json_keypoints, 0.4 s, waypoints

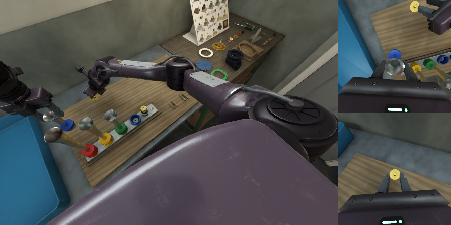R 708 66 84, 54 36 -77, 55 -83 0, 27. L 546 206 209, 0 0 -100, -25 -97 0, 51. Camera 114 -35 632, 41 -28 -87, -55 -83 0
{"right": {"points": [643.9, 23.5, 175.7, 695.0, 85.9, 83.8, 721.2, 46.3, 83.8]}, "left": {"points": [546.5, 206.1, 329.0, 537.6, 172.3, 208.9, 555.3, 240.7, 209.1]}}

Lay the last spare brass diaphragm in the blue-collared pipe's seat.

{"right": {"points": [666.6, 40.9, 129.4, 718.3, 102.8, 37.4, 744.1, 63.0, 37.4]}, "left": {"points": [546.6, 206.5, 328.6, 538.9, 177.3, 208.6, 554.1, 236.3, 208.7]}}
